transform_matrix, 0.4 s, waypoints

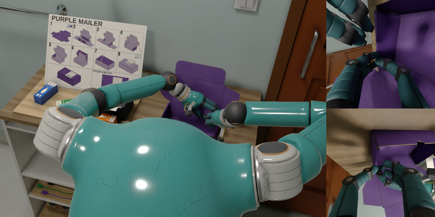R 487 -110 104, 61 21 -76, -9 98 19, 11, tips 0 -14 145, 12 14 146, -12 14 146. L 551 -99 73, 4 -79 -61, 11 61 -78, 0, tips 0 -4 141, 12 -12 148, -12 -10 149. Base. Camera -521 -92 995, 75 13 -64, 21 -98 4
right matrix: -0.786 -0.090 0.612 0.487 0.049 0.977 0.206 -0.110 -0.616 0.192 -0.764 0.104; gripper: 0.011; thumb: 0.000 -0.014 0.145; index: 0.012 0.014 0.146; middle: -0.012 0.014 0.146
left matrix: -0.993 0.112 0.036 0.551 0.040 0.610 -0.791 -0.099 -0.110 -0.785 -0.610 0.073; gripper: 0.000; thumb: 0.000 -0.004 0.141; index: 0.012 -0.012 0.148; middle: -0.012 -0.010 0.149
base: 0.000 0.000 0.000

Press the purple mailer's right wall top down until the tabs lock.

right matrix: -0.743 -0.168 0.647 0.494 0.064 0.946 0.318 -0.111 -0.666 0.278 -0.693 0.101; gripper: 0.000; thumb: 0.000 -0.007 0.145; index: 0.012 0.006 0.147; middle: -0.012 0.007 0.147
left matrix: -0.994 0.104 0.034 0.551 0.039 0.630 -0.776 -0.094 -0.102 -0.770 -0.630 0.059; thumb: 0.000 -0.014 0.133; index: 0.012 0.011 0.138; middle: -0.012 0.015 0.137
